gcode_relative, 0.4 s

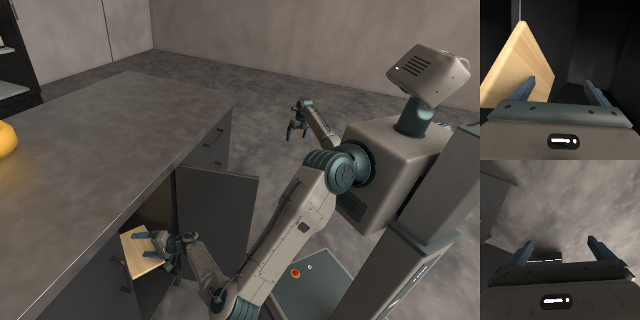R 723 -240 197, 0 0 -100, 0 -100 0, 110. L 399 704 74, 53 79 -29, 16 24 96, 98. Camera -288 718 951, 70 -41 -58, -44 -89 10

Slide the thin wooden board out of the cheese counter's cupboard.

T2 G91 G1 X0.3 Y-0.4 Z11.2 A0.0 B0.0 C0.0 S100.0
